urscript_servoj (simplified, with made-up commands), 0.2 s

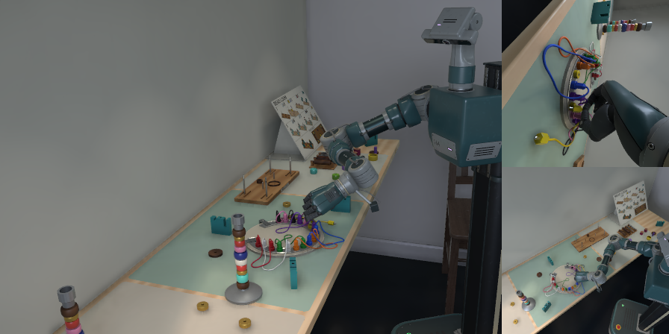R joints 64 22 -88 111 6 -93 29, 548 8 40, 48 -57 -67, 77 64 1, 0, tips 18 40 106, 19 50 108, 7 46 63, -10 44 55, -22 42 51. Torso joints 625. Base. Camera 937 1401 699, -15 -94 -32, -98 18 -6
servoj([1.1171, 0.3883, -1.5407, 1.9369, 0.1106, -1.6168, 0.5127])
rq_move(255)
set_thumb([0.018, 0.040, 0.106])
set_index([0.019, 0.050, 0.108])
set_middle([0.007, 0.046, 0.063])
set_ring([-0.010, 0.044, 0.055])
set_little([-0.022, 0.042, 0.051])
set_torso([0.625])
set_base([0.000, 0.000, 0.0000])

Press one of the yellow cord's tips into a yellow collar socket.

servoj([1.1244, 0.3881, -1.5325, 1.9425, 0.1204, -1.6236, 0.5056])
rq_move(254)
set_thumb([0.019, 0.049, 0.101])
set_index([0.021, 0.041, 0.102])
set_ring([-0.010, 0.044, 0.056])
set_base([0.000, 0.000, 0.0001])
